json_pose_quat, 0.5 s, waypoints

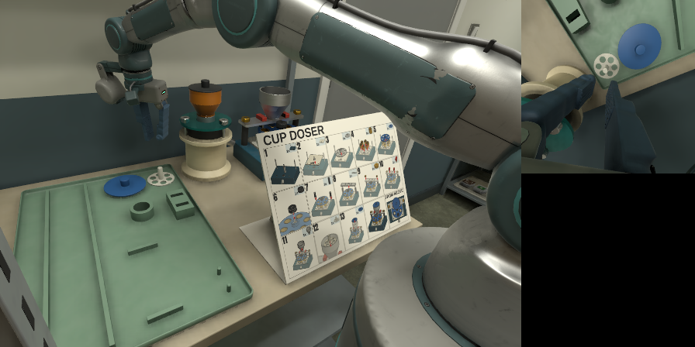R 771 206 147, 5 -10 -99, 72 69 -3, 22. Base. Camera 4 380 483, 70 -50 -50, -54 -84 8
{"arm": {"position": [0.771, 0.206, 0.147], "rotation": [0.041, 0.391, 0.919, -0.035], "gripper": 0.022}, "base": [0.000, 0.000, 0.000]}

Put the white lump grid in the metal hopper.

{"arm": {"position": [0.774, 0.198, 0.034], "rotation": [0.052, 0.482, 0.874, -0.032]}}
